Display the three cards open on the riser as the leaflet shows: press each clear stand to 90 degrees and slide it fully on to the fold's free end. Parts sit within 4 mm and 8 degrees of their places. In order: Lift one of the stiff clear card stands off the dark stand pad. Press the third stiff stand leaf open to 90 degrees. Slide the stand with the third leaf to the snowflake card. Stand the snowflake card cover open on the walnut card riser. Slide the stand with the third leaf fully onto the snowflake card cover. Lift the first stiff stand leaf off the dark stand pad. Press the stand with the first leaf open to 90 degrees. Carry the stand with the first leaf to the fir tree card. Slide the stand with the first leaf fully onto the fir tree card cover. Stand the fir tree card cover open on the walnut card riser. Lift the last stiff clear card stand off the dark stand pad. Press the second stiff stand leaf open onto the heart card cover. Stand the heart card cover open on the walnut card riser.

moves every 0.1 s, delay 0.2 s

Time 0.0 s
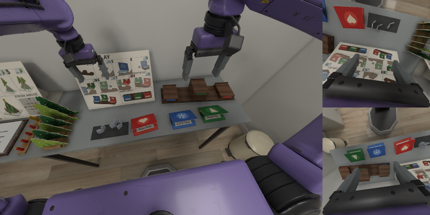C556 R532558320500600500401500484094e603526282 L428578339500600500401500484094e418508257

hold
B499500505
B497500518
L499500499 B494500536
R498499499 B491500552
B489499563
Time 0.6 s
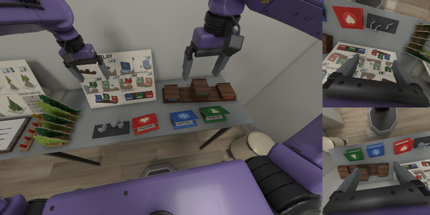C556 R532558320500600500401500484094e604526281 L428578339500600500401500484094e418508258

R497499499 L498500498 B488499569
B488499568
B489499561
L501499500 B491500550
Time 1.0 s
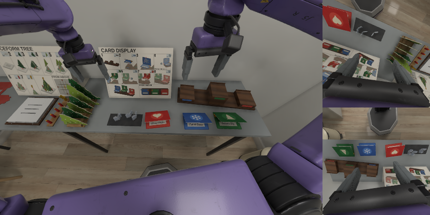C556 R531558320500600500401500484094e605526280 L428578339500600500401500484094e419508260

R502500500 B494500535
B497500517
L502500502
R502501501
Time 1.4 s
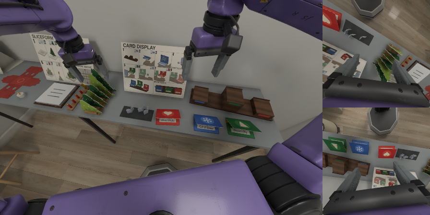C556 R531558320500600500401500484094e604525282 L428578339500600500401500484094e418508258

hold
hold
hold
hold
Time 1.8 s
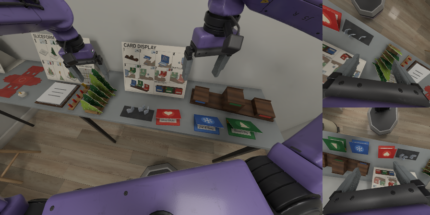C556 R531558320500600500401500484094e603526282 L428578339500600500401500484094e418508257

hold
R491511502500505500460 L502503500498497498460
R481522505500511499460 L503505500495494495460
R469536507499518499460 L505509500491490492460
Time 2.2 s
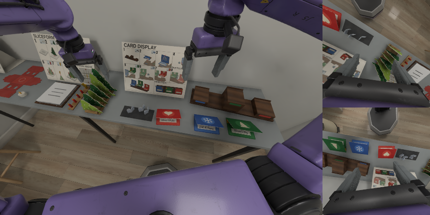C556 R531558320500600500401500484093e603526282 L428578339500600500401500484094e418508257

R461545510499523498466e473496522 L506512501488487489500
R456550511499526498500e467497525 L508515502486485488500
R455553511500527498500e462498527 L509515502486484487500
R454553510500527499500e459499526 L509515501486483487500
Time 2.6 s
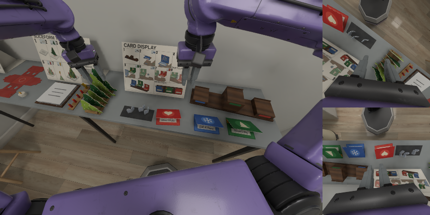C556 R522570323502600499400502504020e598524287 L430581340509599491404507472047e418511262

R454553510500527499500e456501525 L509514501486483487500
R454553510500527499500e453503524 L509514501485483486500
R454553511500527499500e450506523 L509514502485484486500
R454554511500527499500e448509521 L510514502485483486500
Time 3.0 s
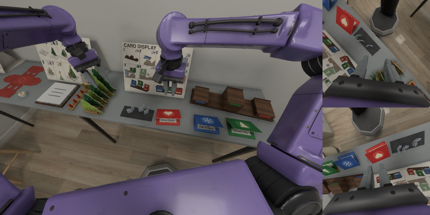C556 R507587326504600497406505534020e584524295 L433586340527594478413514453047e415516269

R454554511500527499500e446513519 L510514503486483487500
R454554510500528499500e445517517 L509513502486484487500
R454552510500527499500e445520515 L509512502487485488500
R457549509500525500500e449522512 L507510502488487489500
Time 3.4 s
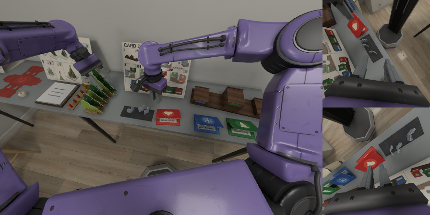C556 R492605330505600495421507560020e567526302 L436590341545584470426517435047e412523275

R461545508500522500500e454523509 L507508503490488491500
R471537506500518500500e465520506 L505506502492491492500
R479528504501512500500e475516504 L505505501494493494500
R489517502501507500500
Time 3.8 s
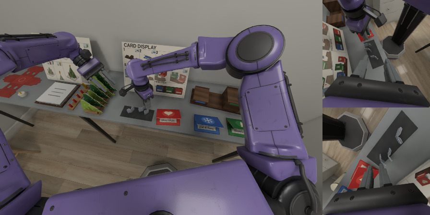C556 R479620332505600492440509580020e550533307 L439594342560574468439516423047e409529278

R495508501
hold
L500500500500499500500
hold
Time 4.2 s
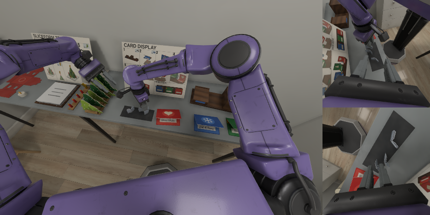C556 R475626333505600493447509585020e543537308 L440595342564570467443515419047e408532279

hold
hold
hold
R501507499500499500500
R501515498500498501500
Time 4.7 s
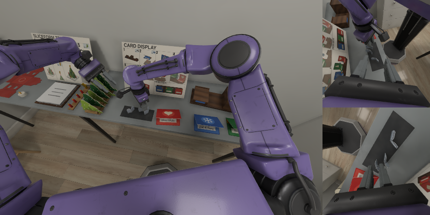C556 R475626333505600493447509585020e543537308 L439595342564570468444515419047e407532279

R502521497
R502521498
R502519499500499500500
R501516498e498510504
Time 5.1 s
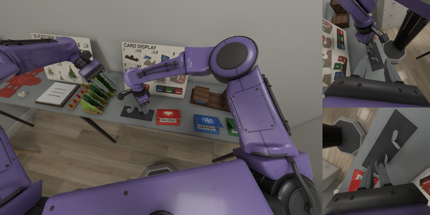C556 R475630333504600493446509584020e543539309 L439595342564570468444515419047e407532279

R500511498
hold
R500502500 L501499500
R500500500500500500480
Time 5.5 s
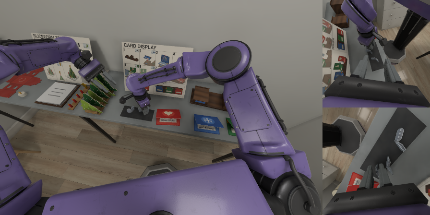C556 R475635332505600493445509583020e542541310 L439595342564570468444515419047e407532279

hold
R500500500 L500500500
hold
hold
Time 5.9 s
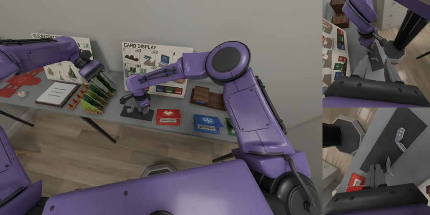C556 R475636332505600493445509583003e542542310 L440594342564570468444515419047e407532279

hold
R500487500 L503499501497497497500
R500475500500500501500 L505499502494493494500
R500462502501497505500 L508498503490489491500
R501459504503494510500e530481497 L510498504487486488500
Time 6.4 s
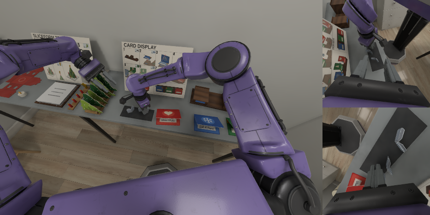C556 R475635332505600493445509583003e542541310 L440594342565569468444515418047e407532279

R501464507505490518500e545486500 L512498504485483487500
R501471510507486524500e556495503 L513497505484482486500
R502477511508484528500e562505504 L514497506484482485500
R501479511509483529500e564513504 L513497507484482485500
